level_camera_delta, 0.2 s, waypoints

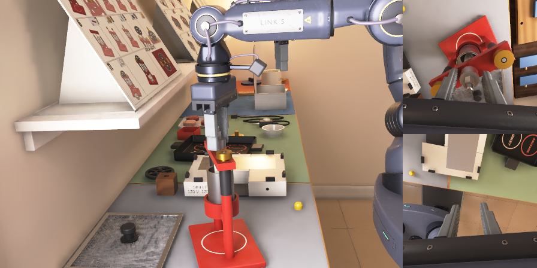R 214 181 1242, 0 100 0, -11 0 99, 32. L 15 259 830, 0 100 0, -43 0 -90, 39. Base. Camera 500, -2 28 96, 100 7 0

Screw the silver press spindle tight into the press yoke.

R500500500 L500500499500500500485 B500500500
